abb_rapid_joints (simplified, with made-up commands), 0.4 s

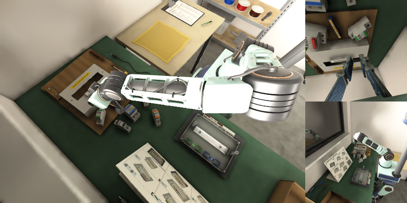R joints -13 59 -66 95 53 33 9, 533 -412 160, 16 -55 -82, 96 27 0, 23. Torso joints 410. Base. Camera 606 -60 755, -36 -23 -91, -63 77 6
MoveAbsJ [-12.8,59.0,-66.4,95.1,53.3,32.6,8.5], v10, fine, tool0;
g_MoveTo 22.6;
Set_torso [409.8];
Set_base [0.0,0.0,0.0];

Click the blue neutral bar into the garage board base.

MoveAbsJ [-13.1,58.7,-66.5,95.5,53.3,32.4,8.3], v20, fine, tool0;
Set_base [-8.8,9.3,0.0];
